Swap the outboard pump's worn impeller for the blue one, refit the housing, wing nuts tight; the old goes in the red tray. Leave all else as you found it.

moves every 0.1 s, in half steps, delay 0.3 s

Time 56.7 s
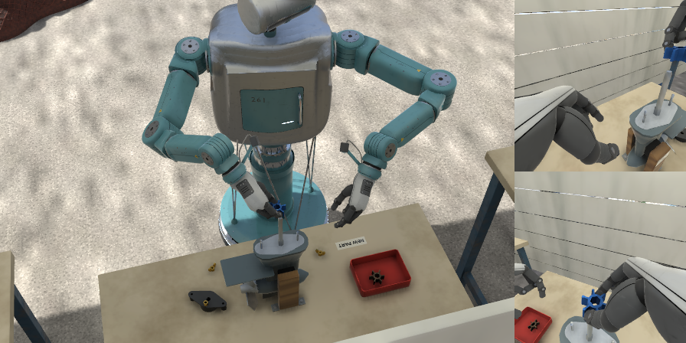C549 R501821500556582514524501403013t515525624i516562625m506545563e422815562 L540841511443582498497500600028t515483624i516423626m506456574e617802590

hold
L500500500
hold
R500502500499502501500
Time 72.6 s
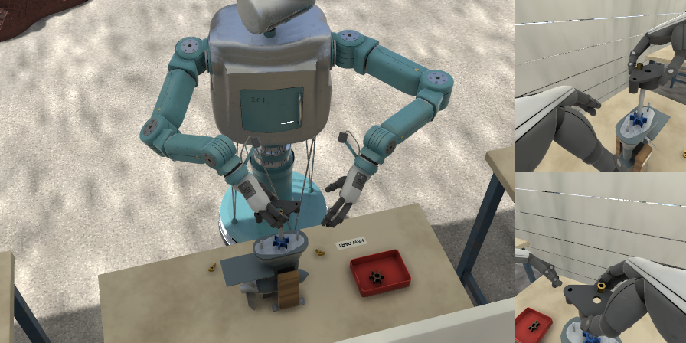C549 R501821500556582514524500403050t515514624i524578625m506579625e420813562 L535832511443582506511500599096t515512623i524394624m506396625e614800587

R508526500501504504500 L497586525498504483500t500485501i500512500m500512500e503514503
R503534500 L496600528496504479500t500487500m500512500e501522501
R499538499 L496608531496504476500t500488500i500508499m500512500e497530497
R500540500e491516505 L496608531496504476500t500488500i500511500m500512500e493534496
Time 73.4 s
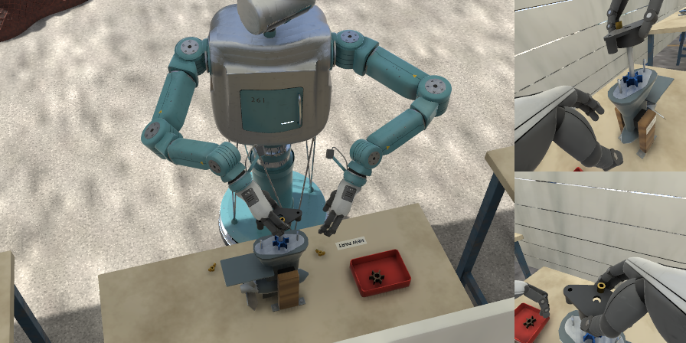C549 R502830500554583513522501402050t515514624i524578625m506579625e420817563 L535860519461592505515501599061t515491624i524414625m507416625e614806587

R500532500 L496610531496504476500t500495499i500503500m500503499
L496608531498504477500t500501500i501500500m500501500
L496608531498504477500t500494500i500503500m500503500
R500500500 L496604531495506477500t500500501i500501500m500500501e466556496
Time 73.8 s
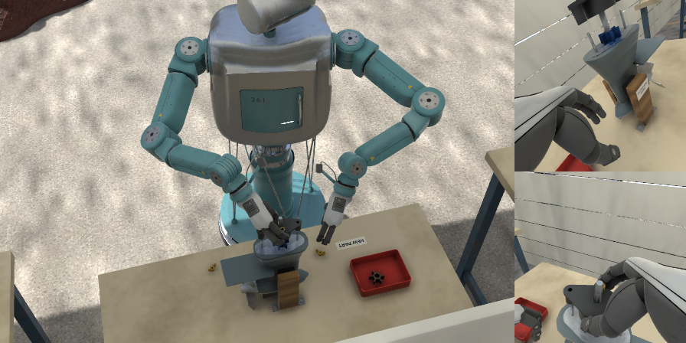C549 R502843500554583513522501402050t515514624i524578625m506579625e419823565 L534885527479598503518501598048t515485624i524422625m507422625e609819585

R500500500 L496590528496504482500m500499500e469546496
L497566520498502486500t500501500
L498536510497502491500
L500512503
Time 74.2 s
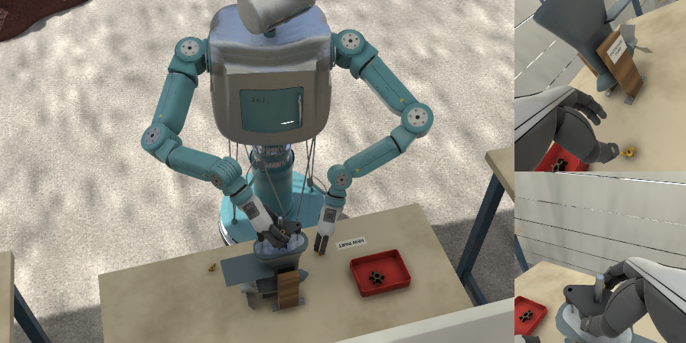C549 R502843500554583513522501402050t515514624i524578625m506579625e419823565 L534905532493600501521500598042t515482625i524424625m507424625e604828584

L500500500500500500500
hold
hold
R500502500 L500500500
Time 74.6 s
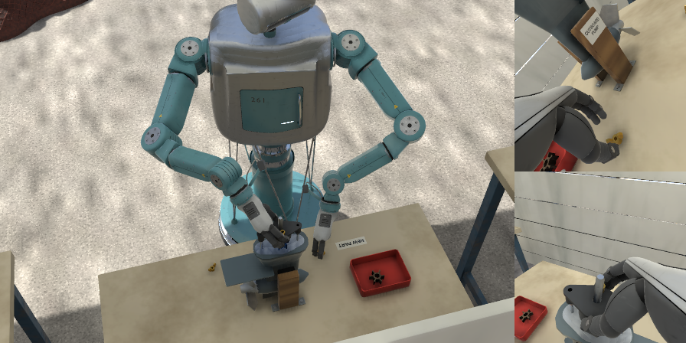C549 R502843500554583513522501402050t515514624i524578625m506579625e419823565 L534914535500600499523500597044t515483625i524423625m507423625e601833584

R500506500
R500510500
R500510500t505539488
R500510500
R500510500
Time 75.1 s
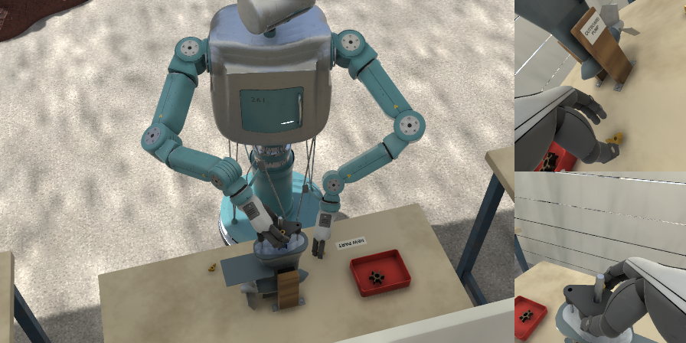C549 R502844500554583513522501402050t515514624i524578625m506579625e419824565 L534914535500600500522500597044t515483625i524423625m507423625e601833584

R500510500
R500510500
R500510500
R500512500
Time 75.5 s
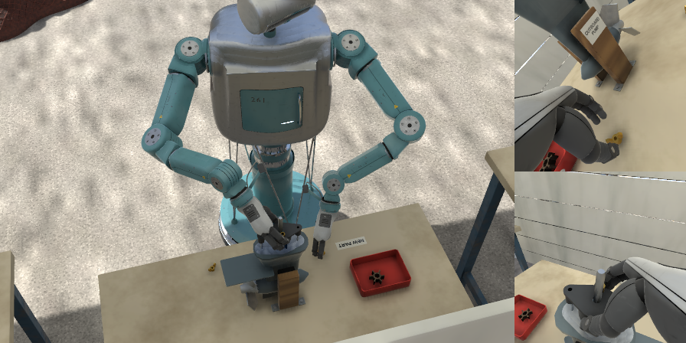C549 R502846500554583513522501402050t516514624i524578625m506579625e419825565 L534914535500600500522500597044t515483625i524423625m507423625e601833584

R500512500
R500510500
R501510501
R501510501
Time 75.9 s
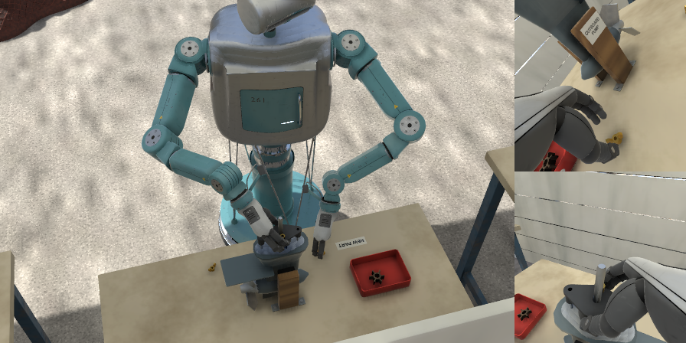C549 R502848500554583513522501402050t516514624i524578625m506579625e419826566 L534914535500600500522500597044t515483625i524423625m507423625e601833584

R500510500
R500510500
R500510500t503539488i497478495
R500510500
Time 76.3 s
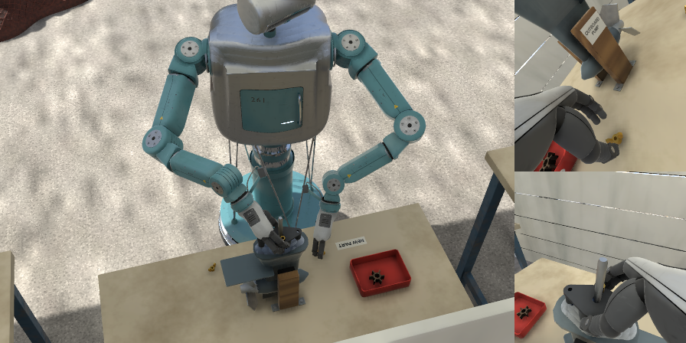C549 R502851500554583513522501402049t516514624i524578625m506579625e419827566 L534914535500600500522500597044t515483625i524423625m507423625e601833584

R500510500
R500510500
R500508500
hold
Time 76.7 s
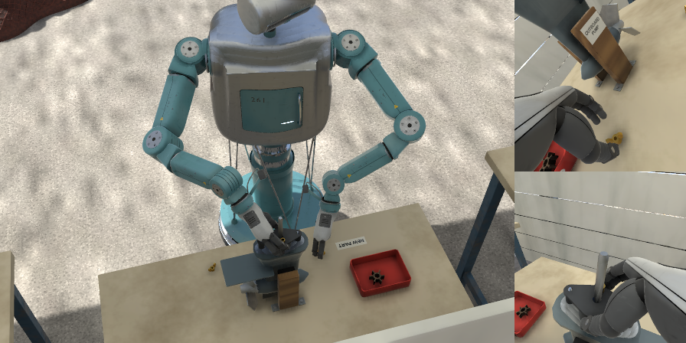C549 R502853500554583513522501402049t516514624i523578625m506579625e419828567 L534914535500600500522500597044t515483625i524423625m507423625e601833584

R500502500
hold
hold
Rt501521497i499489499m501490498
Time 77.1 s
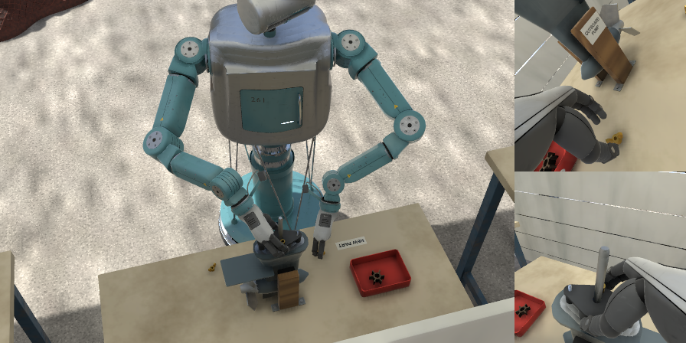C549 R502854500554583513522501402049t516514624i523578625m506579625e419829567 L534914535500600500522500597044t515483625i524423625m507423625e601833584

Rt500499500i500499500m500499500
Ri500501500m500501500
Rt500499500i500502500m499502500
Rt500499500i500502500m500502500
Rt500499500i500503500m500502500
Rt500492500i500508500m500508500
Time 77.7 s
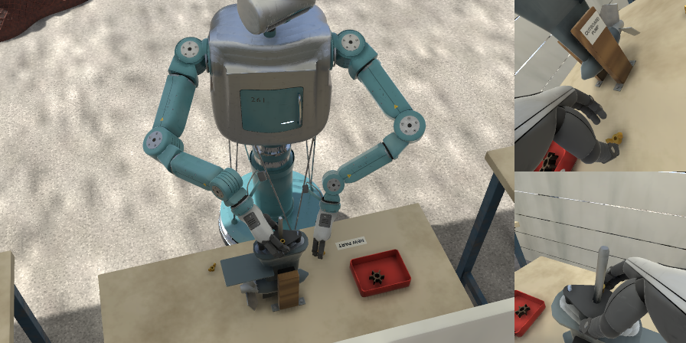C549 R502854500554583513522501402055t515511624i523580625m506581625e419829567 L534914535500600500522500597044t515483625i524423625m507423625e601833584

Rt500489500i500513500m500513500
Rt500487500i500515500m500515500
Rt500492500i500508500m501509500
Rm501503500
hold
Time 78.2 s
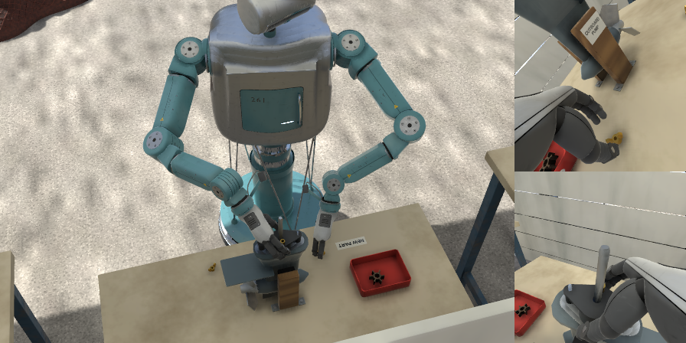C549 R502854500554583513522501402074t515502624i523591626m506592625e419829567 L534914535500600500522500597044t515483625i524423625m507423625e601833584

R496490498m500499500
R485470495
R475454494
R472448494
R472448494
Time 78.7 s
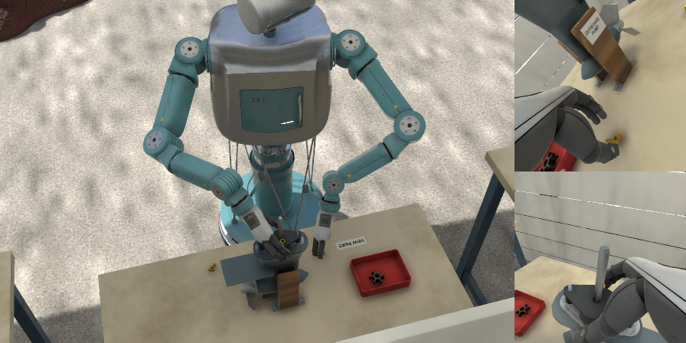C549 R502854500554583513522501402085t515496624i523596626m507597625e419829567 L534914535500600500522500597044t515483625i524423625m507423625e601833584

R473452492
R480464494
R490482498
hold
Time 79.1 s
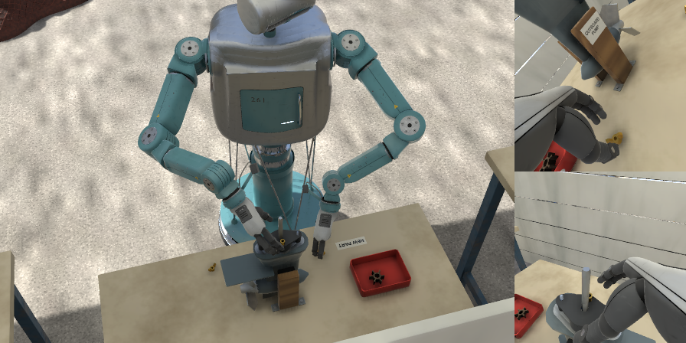C549 R497844498554583513522501402085t515496624i523596626m507597625e416824566 L534914535500600500522500597044t515483625i524423625m507423625e601833584

hold
hold
R483500519498498504500t500505500i500496500m500494500
R461502540496494507500t500511500i500490500m500489500e449500519
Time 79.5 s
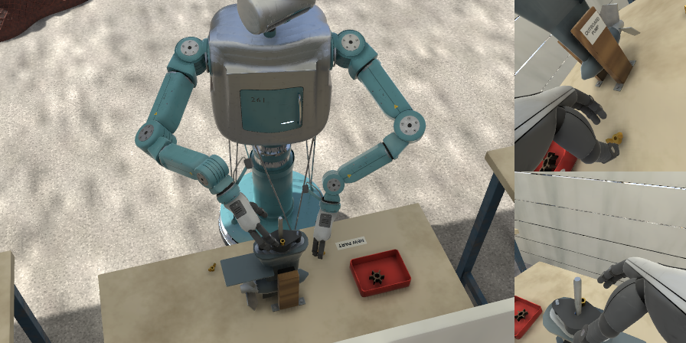C549 R494839498554583513522501402085t515496624i523596626m507597625e415822566 L534914535500600500522500597044t515483625i524423625m507423625e601833584

R441506559494488511500t500511500i500489500m500488500
R430514572493486515500t500511500i500490500m500488500
R426526573491484517500t500511500i500490500m500490500
R426540570491482517500t500509500i500496500m500495500
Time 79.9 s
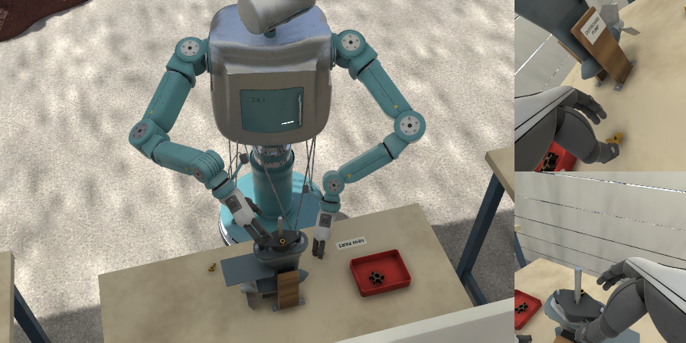C549 R487840505549586513526500403067t515505625i523587626m506587625e406822569 L534914535500600500522500597044t515483625i524423625m507423625e601833584

R429556559492482518500t500503500i500495500m500496500
R437570549491482520500t500502500m500498500
R445584535491482520500t500506499i500495499m500495499
R451594524492482518500t500501500i500499500m500499500
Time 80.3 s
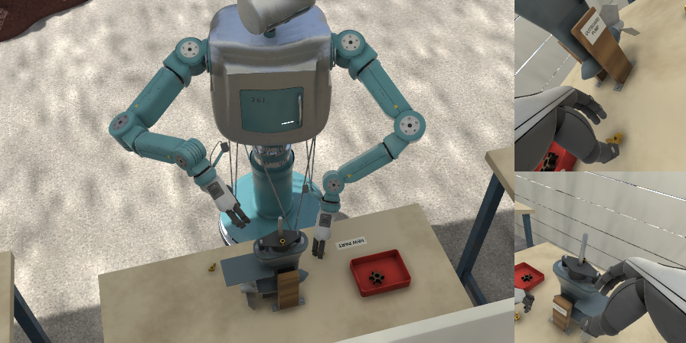C549 R473846518539591512535497406049t515515625i523580626m506578625e393824578 L534914535500600500522500597044t515483625i524423625m507423625e601833584

R460600513493484515500m500501500e481516532
R466604505493486515500t500498500
R470606498493486515500
R475608494493486515500
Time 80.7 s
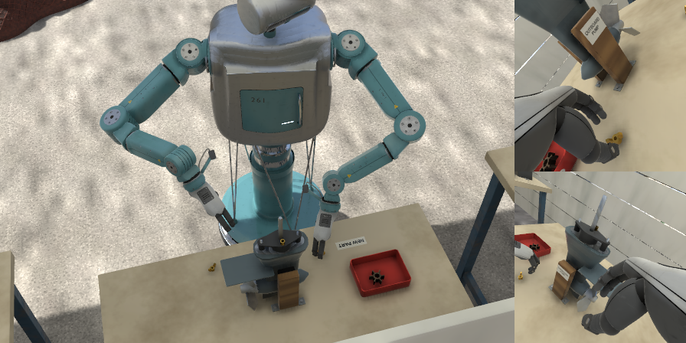C549 R462864525525596510547497412043t515518624i523576625m506575625e384827588 L534914535500600500522500597044t515483625i524423625m507423625e601833584

R478606494491486514500
R476606495491488514500
R475606494491488514500
R476604495493488515500
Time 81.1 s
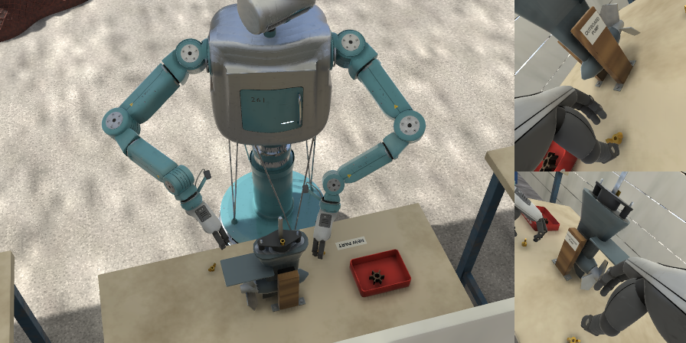C549 R455889524512599506557498418045t515517624i523577626m506577625e385834592 L534914535500600500522500597044t515483625i524423625m507423625e601833584

R480588497493490513500
R486564497494492508500
R492534497
hold
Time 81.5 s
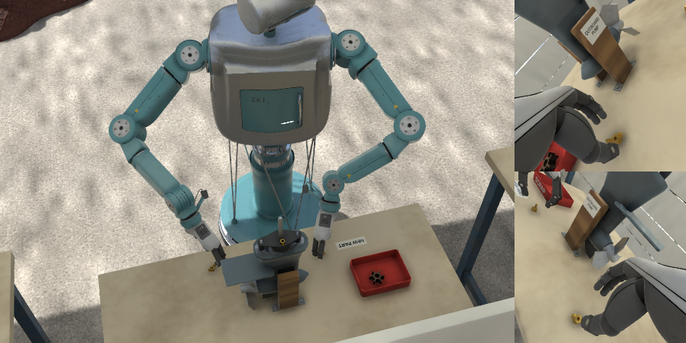C549 R450910523502600501564500423045t515517624i523577626m506577625e388840593 L534914535500600500522500597044t515483625i524423625m507423625e601833584

R500500500
hold
hold
R500508500500494500500t500505500i500494500m500495500 L501506501500506500500t500495500i500505500m500505500
R499514501500488500500 L501514501500512500500
